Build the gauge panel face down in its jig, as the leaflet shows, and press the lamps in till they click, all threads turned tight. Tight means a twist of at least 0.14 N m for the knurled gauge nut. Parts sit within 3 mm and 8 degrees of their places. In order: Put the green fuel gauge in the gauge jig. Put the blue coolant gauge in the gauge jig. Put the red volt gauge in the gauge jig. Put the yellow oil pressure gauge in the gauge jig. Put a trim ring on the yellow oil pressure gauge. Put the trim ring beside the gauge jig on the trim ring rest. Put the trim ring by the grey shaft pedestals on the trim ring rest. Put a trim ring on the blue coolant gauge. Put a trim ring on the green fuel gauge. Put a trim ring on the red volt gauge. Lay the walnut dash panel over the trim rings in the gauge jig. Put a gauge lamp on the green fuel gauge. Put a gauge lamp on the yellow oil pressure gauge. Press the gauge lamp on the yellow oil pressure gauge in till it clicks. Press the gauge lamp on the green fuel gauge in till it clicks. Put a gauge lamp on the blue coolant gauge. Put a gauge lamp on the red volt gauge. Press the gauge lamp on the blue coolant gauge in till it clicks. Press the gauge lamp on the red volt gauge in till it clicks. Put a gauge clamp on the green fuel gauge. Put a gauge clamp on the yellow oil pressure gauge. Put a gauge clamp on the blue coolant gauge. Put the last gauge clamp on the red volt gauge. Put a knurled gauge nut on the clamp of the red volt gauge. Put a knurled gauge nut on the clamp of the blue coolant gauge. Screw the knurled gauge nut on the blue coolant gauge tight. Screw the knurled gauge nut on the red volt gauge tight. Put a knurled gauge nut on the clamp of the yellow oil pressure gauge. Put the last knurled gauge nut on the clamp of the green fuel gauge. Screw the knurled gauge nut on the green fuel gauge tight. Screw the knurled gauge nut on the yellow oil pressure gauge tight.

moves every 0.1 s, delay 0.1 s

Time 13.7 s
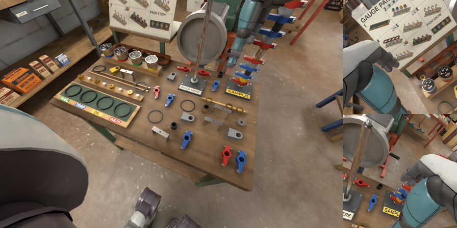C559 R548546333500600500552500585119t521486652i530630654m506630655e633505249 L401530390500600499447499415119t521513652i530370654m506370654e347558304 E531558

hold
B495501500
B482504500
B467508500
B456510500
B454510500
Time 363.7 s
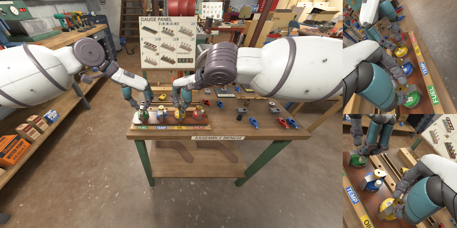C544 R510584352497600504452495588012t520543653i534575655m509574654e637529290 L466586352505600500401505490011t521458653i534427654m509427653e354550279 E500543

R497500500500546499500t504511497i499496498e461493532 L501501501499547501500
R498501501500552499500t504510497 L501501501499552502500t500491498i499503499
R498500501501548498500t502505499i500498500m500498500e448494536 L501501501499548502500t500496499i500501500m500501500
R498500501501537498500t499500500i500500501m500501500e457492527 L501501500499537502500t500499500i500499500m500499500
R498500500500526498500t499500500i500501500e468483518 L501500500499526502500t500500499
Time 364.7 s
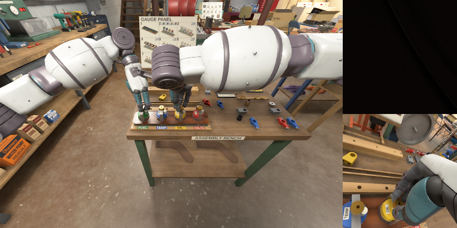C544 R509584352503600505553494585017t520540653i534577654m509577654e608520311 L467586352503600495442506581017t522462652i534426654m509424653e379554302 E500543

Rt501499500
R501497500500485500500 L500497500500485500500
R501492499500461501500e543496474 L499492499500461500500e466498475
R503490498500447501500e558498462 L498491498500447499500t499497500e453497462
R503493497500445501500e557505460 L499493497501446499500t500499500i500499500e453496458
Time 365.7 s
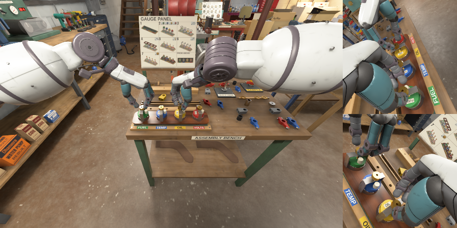C544 R510581352498600505442495582019t521538653i534578654m509578654e636519290 L467583351504600499402504479018t521461653i534423654m509423654e355551281 E500543

R501500501500467501500e506505494 L500500499501466499500e487491484
R501500502500468501500 L500501500501467499500
R501500503499467501500e499520504 L500500500501467499500e497499495
R501500502499466501500e495537509 L501500499501466500500
R500501502499464501500 L501500500501464500500
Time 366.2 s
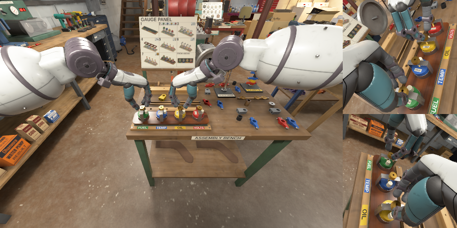C544 R510581352495600502406495535019t521538653i534578654m509578654e638524289 L467583351504600502432504427019t521462654i534423655m509423654e350548275 E500543

R500501502500463500500 L501499500501463500500
R499500502500458500500 L501499500501459500500
R499500502500453500500e465515529 L500499500501453501500
R499502502499448499500 L501502501500448501500
R499507502499444499500e446508537 L502507501500443501500e550507549
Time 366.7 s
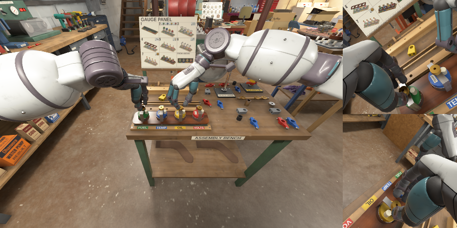C544 R510581353494600499408494462019t521538653i534578654m509578654e628538299 L467583351501600503500503400019t521462654i534423655m509423654e357549283 E500543

R498510502499450499500t501503500i500498500m500498500e450505531 L502510500500450502500t500496500i500504500m500503500e549507544
R498507501499473499500t501505500i500496500m500496500 L502506500501473502500t500494500i500507500m500505500e529499525
R499502499500494498500t500505500i500496500m500496500 L500501499501494502500t500498499i500507499m500505500e507493507
R501498498500504499500t500499500i500501500m500496500 L499499498500504502500t501499499i500507499m500499500
R501499499500507500500t501503499i500499500m500500499 L500499499500508501500t501495499i499503499m500502499
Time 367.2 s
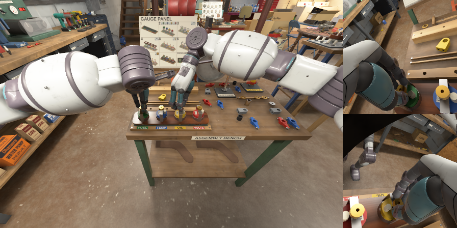C544 R510584353496600496438494421014t521540654i534575655m509574655e611540310 L467586352498600504549504413014t521461654i535428655m509425655e372550298 E500543

R500500501500509500500t501508498i499498499m500499499 L500500500500509500500t500490498i499503499m500504498
R500501500500517500500t501508498 L499500499500517500500t500486497i498505498m500506498
R500500498500535500500t501505499e534497479 L499500499499535500500i499506498m499506498e467494470
R501500497500548500500t501506498i500497499m500498499 L498500499499549500500
R500499498500550501500t501507498e545490467 L498500499500550500500e458495456
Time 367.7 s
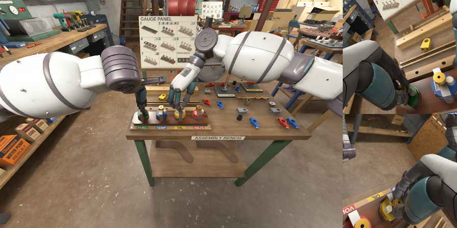C544 R510584353496600498409496458012t521542653i533575654m509574654e623539302 L467586351499600503503503400011t522458654i534429655m509425655e360548287 E500543

R500500498500546502500t501508498i500497499m500497499 L498501500501547499500
R500500499500542502500t502509497i499497499 L498501501500543499500
R499500498500538501500t502510497m500497499e523482479 L498501501500538498500
R499500498501535501500i499496499 L498501501499535498500
R499500499501533501500 L499501501499534499500
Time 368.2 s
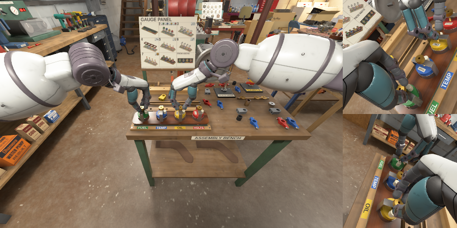C544 R510584352495600501405495531011t521543653i533574654m509574654e637531290 L467586351503600503435504424010t522458654i534430655m508425655e349547274 E500543

R499500499500532501500m499497499 L499502502499533499500e501500501
R499500499500533500500e502495498 L500502502499533499500
R498500499501533500500 L500501501499534499500
R498501500501534500500 L500501501499534499500t498488496m500506497e514517515
R498501500500536500500 L500502501499537500500e520521521
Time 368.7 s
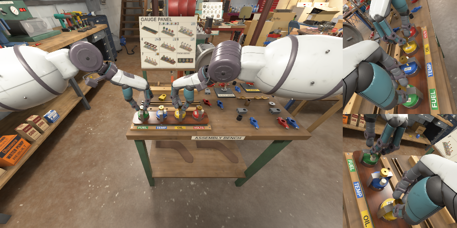C544 R510584352496600504434494575010t520543652i533573654m508574654e639529289 L466586351505600501405505468010t522458654i534430655m508426655e351548276 E500543

R498501500500540499500 L500502501499541500500
R498501500500543499500e470496527 L501501502499544500500
R498501501500548499500 L501501502499548500500
R498501501500552498500t502507498i500498499e448494539 L502501501499552501500t499490497i499503499m500504498
R499501501500545498500t501503500i500499500m500499500 L502501501499546501500t500496499i500501499m500502499
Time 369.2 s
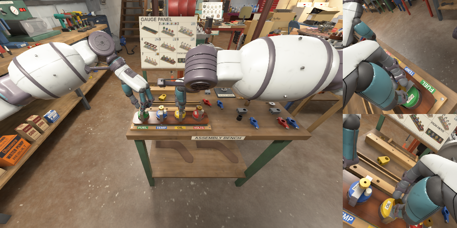C544 R510584352498600505505495600010t521544652i533573654m508574654e627527299 L466586352506600497410506543010t521459654i534430654m508426654e364555290 E500543

R499500501500534498500t500499500i500501500m500501500e460489524 L502501501499535501500t500499500i500499500m500499500
R500500501500524498500 L502500500499523501500t499500500
R500500500500513498500m500501500e482492509 L502499499499513501500t499500499i500499500m500498500
R500497500500486498500t500500499i500502500m500502500 L501496499500487501500t499500499i500499500
R501491500500459499500e542493474 L501491499500459501500t499501499i500497500m500497500e465496474
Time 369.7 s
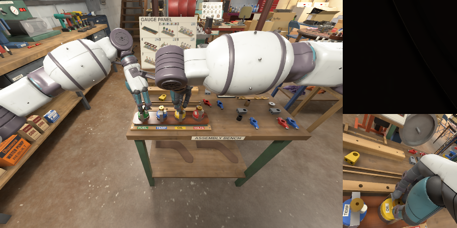C544 R509584352501600505548495588013t520541653i534575654m508575654e610525310 L467586352504600495438507578015t522462654i534429654m508424654e379556301 E500543

R503491498501447500500i500501500e556499463 L500491498500446501500t500502500i500496500e454496463
R503493498501446501500t500499500e554504461 L500494497500446500500t500502500m500499500e455494460
R502498500501450501500t501498501e544508465 L499499499501450499500t500501500i500496500e461495461
R502500502500456501500t501498501i500501501m501501501 L499500500501456498500t500499500
R501500502500460501500t501498501 L500500500501460498500e474491471
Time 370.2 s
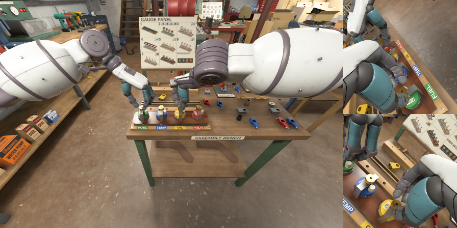C544 R510581352499600505462495592016t521540653i534576654m508577654e632524295 L467584352504600498400504501020t521463653i534424654m508422654e359553286 E500543

R502499501500462502500i500501500 L500500499501462499500
R502499501500464502500 L500499499501463499500
R502500502500465501500i500501500e503505497 L501499499501465499500i499500500m501500501
R501500502500466501500 L500500500501466499500e494500492
R500500502500465501500e493519508 L500500500501465499500
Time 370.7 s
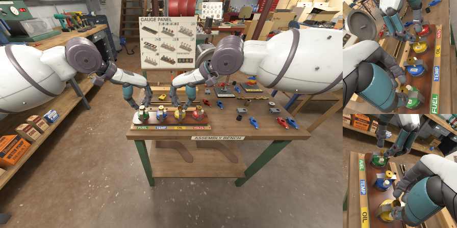C544 R510581352496600503413495550019t521538653i534577654m509578655e639527288 L467583351504600501420504440020t521462653i534422654m509422655e350549275 E500543

R500500502500464501500 L501500500501463499500
R500500502499463500500 L501500500501463500500
R500500502499460500500 L502499500501460500500
R499501502500454500500e467514528 L501499500501455501500
R499502502500450500500 L502501500500450501500e537502541
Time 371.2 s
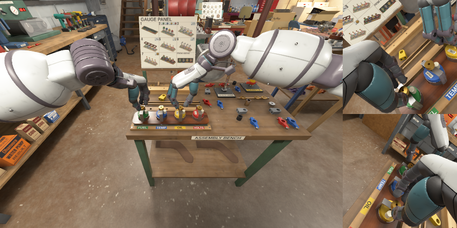C544 R510581352494600500403494476019t521538653i534578655m509578655e629538298 L467583351502600503485504401020t521462653i533423654m509422655e356550282 E500543

R499505502500445499500 L502505501500445501500
R498509502500445499500t500502500i500498500m500497500e444508535 L502509501501445501500t500498500i500501500m500503500e552509547
R498508502499465499500t500505500i500495500m500494500e462504523 L502508500501465502500t500495500i500504500m500506500e535503531
R499503501499489498500t500505500i500495500 L501502500500489502500t500495500m500506500e513493512
R500499498500502498500t500501500i500499500m500499500 L500498498500503502500t500499500i500504500m500500499
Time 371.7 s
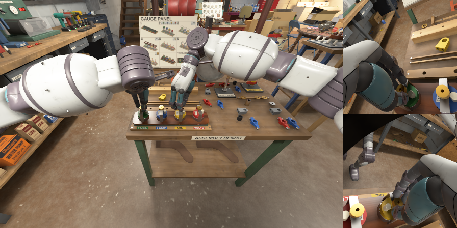C544 R510584352496600496440494420014t521541654i534576655m509574655e611541309 L467586351498600503551504414015t521460654i533426654m510426656e373552297 E500543

R501499498500506499500t500504498i499498498m499498498 L500499498500506501500i500504500
R501501500500508500500t501509497i499497498m499496497 L500501500500508500500t500497499i501500500m500503499
R501501501500513500500t502512497i499496499m500495498 L500501501500513500500t500493498i500502499m499506499
R501500499500529500500m500495498e529498482 L500501500500529500500t500491498i499503499m499506499e471494475
R501500498500546500500 L499501499500546500500t501490497
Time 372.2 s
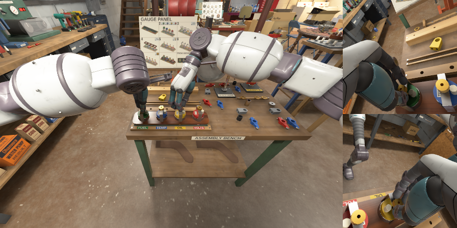C544 R510584353496600497427495432012t520542653i533575654m509574654e614541308 L467586351498600504535504406012t522459653i534427654m509427655e369551295 E500543

R501500497500551501500e548492466 L499500499500551500500t501489497i499503499m500505498
R500500498500548502500t503510497i499495498m500495498 L498501500500548499500t501489497i499504498
R500500498500544502500 L499501500499544499500t500489497i499505498m500506498
R500500498501539502500e525484477 L499501500499540498500e482496477
R500500498501535501500 L500501500499536498500
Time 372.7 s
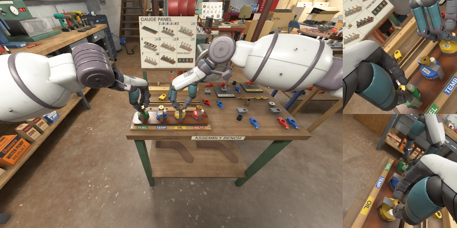C544 R510584352495600500401495509011t520542653i533573654m509573654e633536294 L467586351501600503453503412011t522458653i533427654m509427655e352548278 E500543

R499500498500533501500 L500501500499534498500
R499500499500533501500 L500502500499533499500
R499501499500533501500t503507498i500498500m500497499 L500502500499533499500
R499501498501533500500t503505499i500499500 L500502500499533500500e507504509
R499501498501533500500 L501502500499533500500e510500514
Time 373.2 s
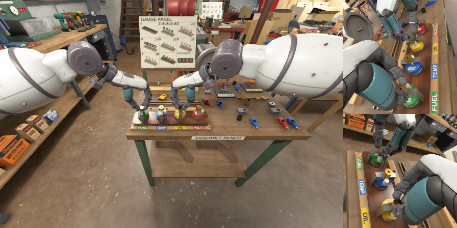C544 R510583352496600503427495568009t520543652i533572654m509573654e639528288 L466586352505600502409505459011t523458653i533427654m509428655e351549276 E500543

R498502499500536500500 L501502500499536500500t498489497m500505498
R498502499500539500500 L501502500499540500500e521505525
R498502500500542499500 L501502500499543500500
R498502500500547499500 L501502500498547501500
R498502500500552499500t503504499e450498538 L501502500498552502500t497489497m500503499e543504542
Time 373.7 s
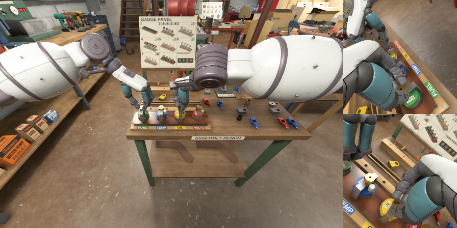C544 R510583352498600505491495599009t521544653i533572654m509573654e628528298 L466586352506600498405506529011t524459654i533427654m508429654e362552289 E500543

R498502501500548499500t501502500m500499500 L501502500499549502500t498495499i500502500m500501500
R498502501500537498500t501500500i500501500m499500500e455493528 L502502500499538501500t498500500i500498501m500500501
R499502500500526498500t501500500m500501500e467483518 L502502499499526502500t499501500i500498500m500499500
R499502500500518498500t502500500e476475511 L501502499499518502500i500498500m500497501
R499502500500511499500t502500500i500502500m500501500 L500502500499511502500t499500499i500498500m500497500
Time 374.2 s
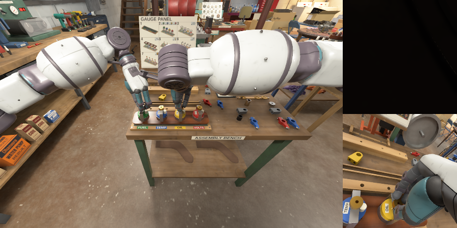C544 R509583352501600505547495588012t519542653i533573654m509574655e612524309 L467586352505600495437507577013t524461654i533427654m508429654e376552300 E500543

Rt502499500i500502500m500501500e492491503 L500502500t498500499i500497500m500497500
Rt501498499i500503500m500502499 Lt498501499m500496500
Rt501499499 Lt498501500
Ri500501500 Lm500499500
R501496500499485499500t500497500i500503500m500505500 L500496500501487500500t498504500i500496500m500495500
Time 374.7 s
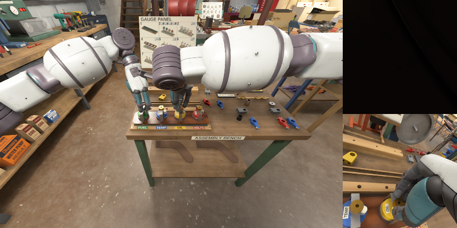C544 R509584352502600505553495585016t521540652i533576654m509577654e608519310 L467586352503600494442507581020t523464654i533424654m508424655e379551302 E500543

R501491500499462499500t500496501i500504501m500505501e539496477 L499491499501467500500e471495479
R502489499500448500500t500496501e554498465 L499489498501456500500i500496500m501496500e461494469
R502492497501447501500i500502501e555504462 L499493497500454500500t499500500e461495466
R502497499500450501500i500501500e547509464 L500498498500457499500t500499500e464497466
R502501501500455502500t501499500e537504469 L499501500500462498500
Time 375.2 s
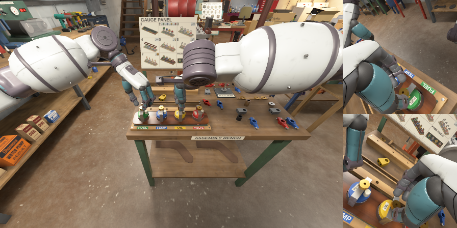C544 R509581352501600505484495599025t521536653i533580655m509581655e625519300 L467583352504600497406504533027t521467653i533419654m509419655e365550293 E500543

R501500502500460502500 L499501501501465498500t500499500
R501498501500462502500i500501500e519501482 L499501499501467499500
R501498501500464502500 L500500498501469499500
R502499502500466502500 L500500499501471499500e485491482
R501500502499467501500 L500499500501472499500
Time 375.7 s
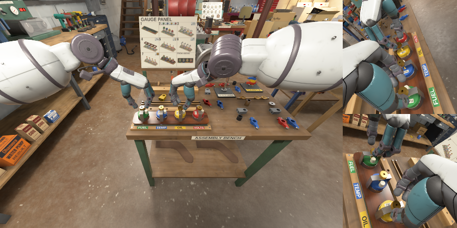C544 R510581352497600504424495565026t521535653i533581654m509582655e638520289 L467583351505600500404504474027t521466653i533419654m509419655e353547279 E500543

R501500502499467501500 L500501500501471499500
R500499502499466501500e494523509 L500505500501470499500
R500500502499465501500 L501507500501469499500e497505495
R500500502499463500500 L501507500501471500500e502517500
R500501502500458500500 L501505500501481500500e504517502
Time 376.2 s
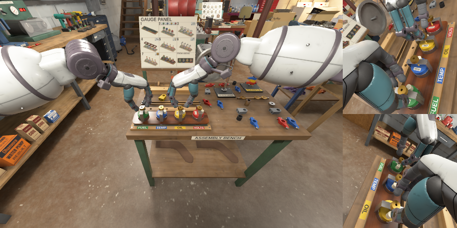C544 R510581352495600500400495503026t521535653i533581654m509582655e634530293 L467585351504600503433504425027t521466653i533419654m509419655e349547274 E500543

R499500502500452500500
R498504502499447500500 L499500500
R497509501499443499500e446512537 L499501500500500500500
R498511500501456499500e458505527 L499502500498500499500
R499507499504478499500 L500504501495500499500e503506503
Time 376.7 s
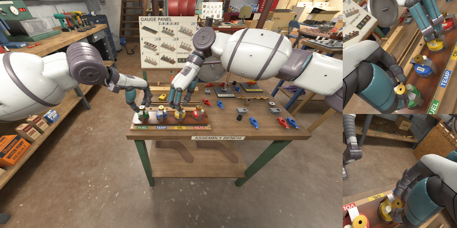C544 R510584352495600498434495425026t521535653i533581654m509582655e614537308 L467586351504600502439504421027t521466653i533419654m509419655e350549274 E500543

R501504498504494499500 L501504500495500499500e505507504
R501502499 L502503499
R500502500
R499501501500500500500
R499501500
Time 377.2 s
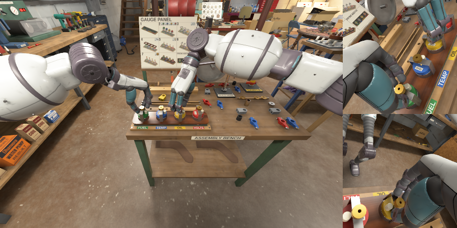C544 R510585353496600501438498421026t521535653i533581654m509582655e613538309 L467587351505600498439502421026t521466653i533419654m509419654e351551275 E500543

hold
Rm500499500 Lt500499500i500498501
Rt500503500i500498500m500496500 L499501501t500495500i501502501m500503501
Rt500504500i500496500m500495500 L499499501500501500500t500494500i500504500m500504500
R500500500500501500500m500495500 L499499501499502500500t500494500i500506500m500505500
R500499501500502500500t500504500i500496500m500495500 Lt500495500i500506500m500505500
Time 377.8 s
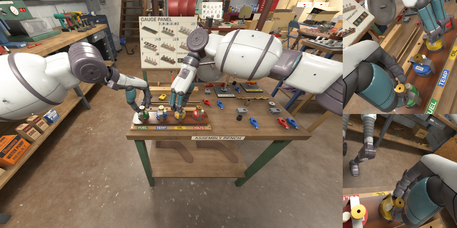C544 R510585353496600501438498421020t522538653i533579654m509577655e613538309 L467587352505600498438502422019t521461653i534421655m509422655e351551275 E500543

R500499501500502500500i500496500m500495500 L500500500500502500500t500495500i500505500m500505500
R500499500500502500500t500503500i500496500m500499499 Lt500500499i500506500m500505500
R500500500500503500500t500499500i500496500m500500499 L500500500500503500500t500497499i500502499m500501499
R501500500500504500500t500501500i500501500m500498499 L500501500500504500500t501487496i499506498m499505497
R501500500500505500500t501511497i499496499m499493498 L500501500500505500500t502476492i498510496m499510495
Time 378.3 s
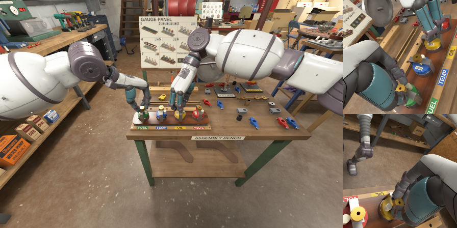C544 R510585353496600501434498425015t522540653i534574655m509575654e614538308 L466587352505600498434501425012t522459653i534427655m509426654e351551275 E500543

R501500500500507500500t502519494i499492497m499489496 L500500500500506500500t503471489i498513495m499512494
R500500500500512500500 L501500500500511501500t502476492i498511496m499510496
R500500499500518500500i499492497e516497490 L501500500500518501500t501482494i498509497m500508497
R500499499501522501500t502520494i498492497m499489496 L501499500499523500500t500479493i498511497m500508497
R500499499501523501500t503522492i498491497m499488495 L501500500499524500500t500476491i498512496m500509496
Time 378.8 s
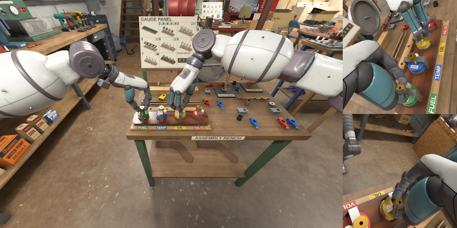C544 R510585352497600502420499440010t521542653i534572654m509573654e618537305 L466587352503600497420501440010t524457653i534426655m508428654e351552275 E500543

R500500499500523501500t504525491i498490496m499487494e521496485 L501500499500524500500t499473490i497514495m500510496
R500500499500524501500 L501500499500525500500
R500499500500520501500t505525491 L502500499499521500500t498474490
R500499500500513501500 L502500499499514500500t497474490
R500499500500509500500 L501500498499510500500
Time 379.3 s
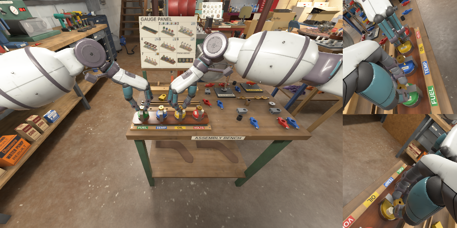C544 R510585352497600503403498476009t520543653i534572653m508572654e629535298 L466587352503600496403502476009t526457653i534426655m509430654e355554280 E500543

R500499500500508500500 L501500498500509500500e504499505
R500499500501508500500 L501500498500509500500
R500499500501508500500 L502500498499509500500t495473490m500508496
R500499500500508500500e506494495 L501500498499509500500
R500500500500499500500 L500500500500498500500
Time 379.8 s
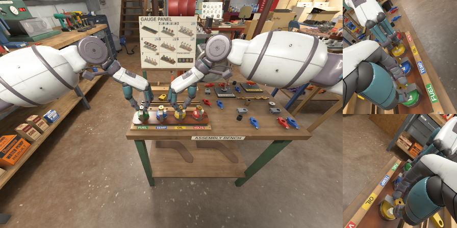C544 R510585352498600504401499489009t519542653i534572653m508572654e631534296 L466587352503600495401502489009t526457653i534426655m509430654e357554282 E500543

Lt494474489
R500500500500497500500t507524491m500486494
hold
hold
R500499499500508500500
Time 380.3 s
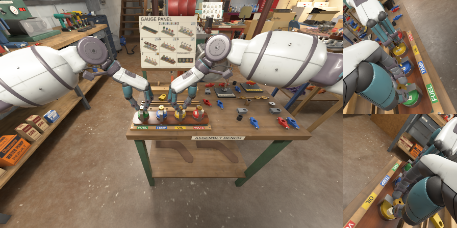C544 R510585352498600504401499486009t521543653i534572654m510573655e631534296 L466587352503600496401502485010t525457653i534426655m509429654e357554282 E500543

R499499498500515501500
R499499498500518501500 Lt494474490
R499499498500518501500
R499499499500518500500
R499499499500517500500
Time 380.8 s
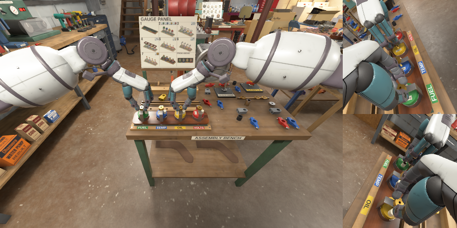C544 R510585352498600504401498512010t519542653i534571653m510573655e634532293 L466587352503600496401502485010t524457653i534426655m509429654e357554282 E500543

R499499499500511501500t508525491m498485493 Lt493474490
Re503495497
hold
R500500500500500500500 L500500500500500500500
hold
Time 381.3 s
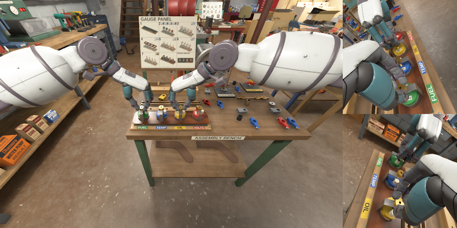C544 R510585352498600504403497524010t519542653i534571653m509573655e636529291 L466587352503600496401502485010t524457653i533426655m509429654e357554282 E500543

Rt510526490m499485492
Lt492474490m500508497
hold
Rt509523492i498492498m499486494 Lt495477492i498513495m500507497
Rt504510497i499496499m499494497 Lt496489496i499506498m500503498
Rt499500500i500500499m499500500 Lt501500500i499500500m500500499
Rt500499500i500500499m500501500 Lt500501500i500499500
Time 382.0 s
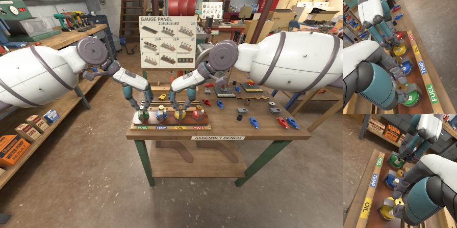C544 R510585352498600504403497523011t519542653i534572654m509573655e636529291 L466587352503600496401502484011t524458653i534426655m509428654e357554282 E500543

Ri500501500 Lm500499500
Rt501500500i500501500m500501500 Lt499501500i500499500
Rt501499500i500502500m500501500 Lt499501500i500498500m500498501
Rt502495500i500507500m500506499 Lt498505499i499495499m500493500
Rt503494500i499509501m500508499 Lt497507499i500494499m501489500
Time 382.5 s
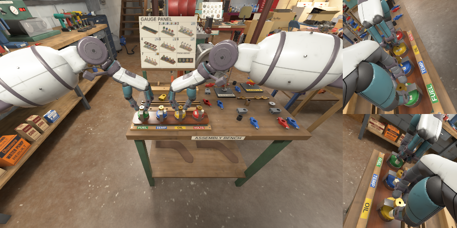C544 R510585352498600504403497524016t519539653i534574653m509576655e636529291 L466587352503600496401502485016t525460654i534423655m509427654e357554282 E500543

Rt502496500m500505500 Lt497505500i500496500m501490500
Ri500502501 Lt498502500i500499500m500497500
hold
Ri500499500 Lt500499500m500502500
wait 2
R500488500t500499500i500502500m500501500 L500488500t500501500i500499500m500499500
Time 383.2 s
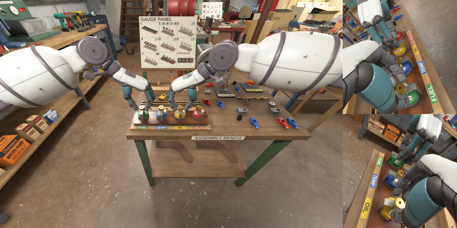C544 R510585352498600504403497524027t521534653i534581654m509582655e636529291 L466587352503600496401502485027t522466653i533419654m509418654e357554282 E500543

R500475500t500495500i500505500m500505500 L499475500t500505500i500495500m500495500
R501460500t500492500i500508500m500508500 L499460500t500508500i500492500m500492500
R504454499500502500500t500490500i500510500m500510500 L498453499500498500500t500510500i500490500m500490500e502481506
R515454500499507500500 L491452499500492500500e495477498
R529461500499513500500 L482459499500485501500e487477488
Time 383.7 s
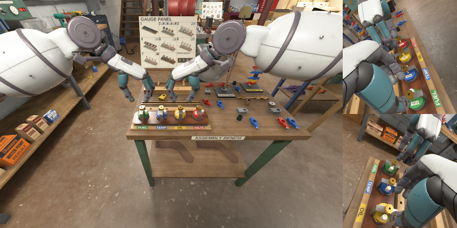C544 R511568352498600504403497526046t521525653i534591654m509591655e638522289 L466570352503600496402503482045t521474653i533409654m509409654e357547283 E500543

R542476499499519500500 L474475499500478501500t500502500e480483478
R550491499499523500500e531493462 L469489499501474501500e476489470
R554499500498525500500e531498459 L467499499501473501500e476492467
R554499501499525500500e527500459 L467500499501473501500e478492467
R554501500499525500500e525503461 L467501499500473501500e481493470
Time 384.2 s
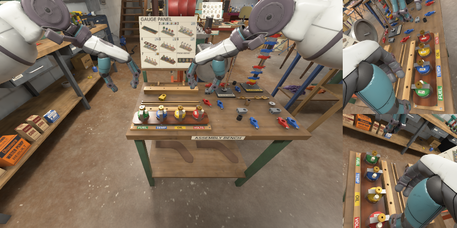C544 R532559352499600503417498556050t521523653i534593654m509593655e649518274 L452560352503600497415501448050t521477653i533407654m509407654e347541272 E500543

R553501500499525500500e522503463 L468500499500473501500e484494473
R551501500498524500500e519504466 L470500499501474501500e487494476
R547500500498522500500e515503471 L473500500501477501500e489494479
R536500501499517499500 L479500500501483501500
R524501501500511499500 L486500500500488501500
